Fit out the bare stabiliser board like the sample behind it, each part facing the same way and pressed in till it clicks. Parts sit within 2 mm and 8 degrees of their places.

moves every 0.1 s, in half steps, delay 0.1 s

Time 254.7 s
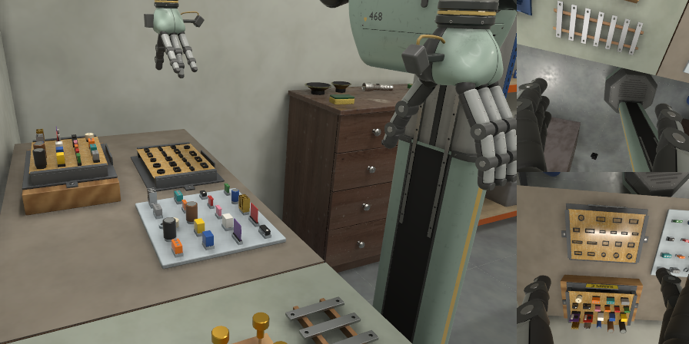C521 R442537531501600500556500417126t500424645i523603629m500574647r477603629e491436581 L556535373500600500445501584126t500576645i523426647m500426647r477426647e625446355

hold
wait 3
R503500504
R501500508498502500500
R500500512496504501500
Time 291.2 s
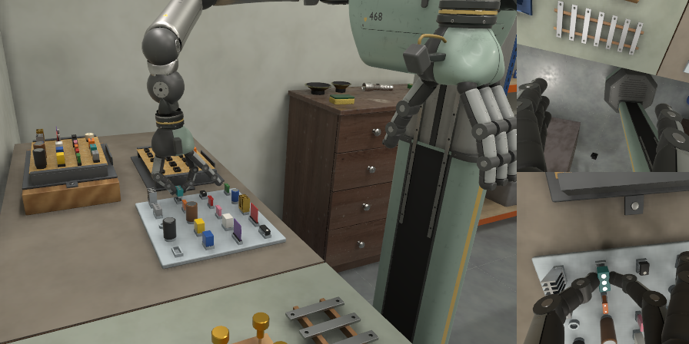C521 R457593473506600503589493544007t500488644i523590639m500512646r477590639e462485537 L556535373500600500445500584126t500576645i523426647m500426647r477426647e625445355

R507460570i500495503r500495503
R509470586
R508476592i500499500r500499500
R506484594i500499500m500452462r500499500
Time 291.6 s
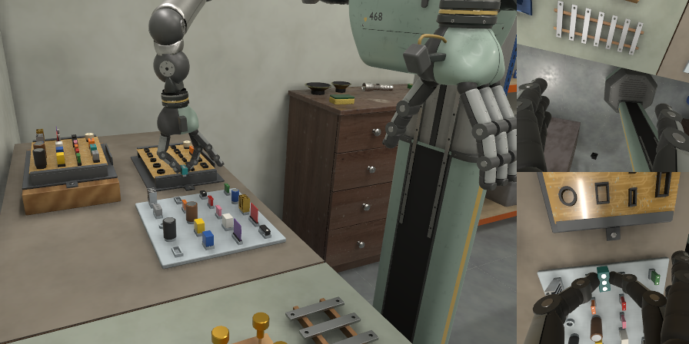C521 R458585488506600503589493544007t500488644i523585642m500512646r477585642e465481555 L556535373500600500445500584126t500576645i523426647m500426647r477426647e625445355

R507488596i500498501r500498501e527488583
R509494596i500496502r500496502
R508498592
R508504592502500498500
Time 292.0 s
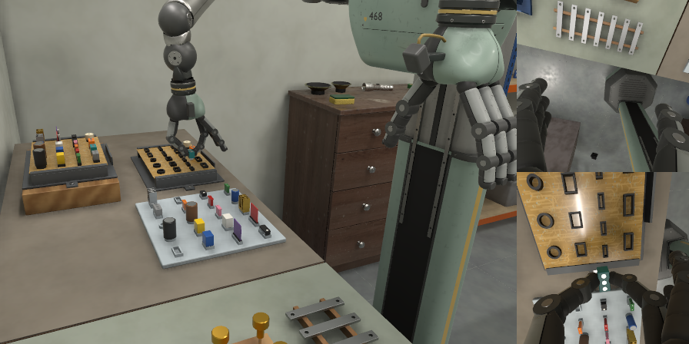C521 R459583509506600504589493544007t500488644i523583643m500512646r477583643e472480573 L556535373500600500445500584126t500576645i523426647m500426647r477426647e625445355

R507510586i500497501r500497501
R507518568
R505524550
R502524528i500498501r500498501
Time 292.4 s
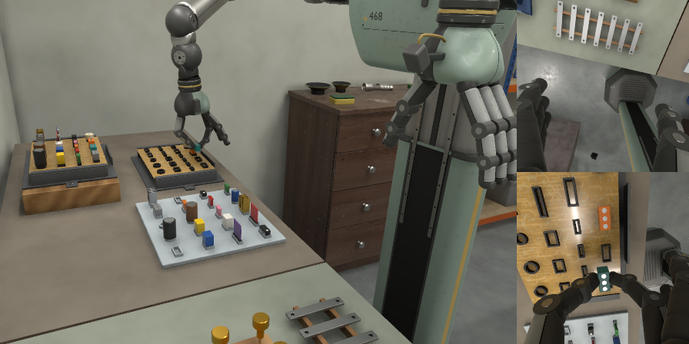C521 R459586525507600504589492544007t500488644i523579644m500512646r477579644e479482585 L556535373500600500445500584126t500576645i523426647m500426647r477426647e625445355

R501518508
R502510500
hold
hold
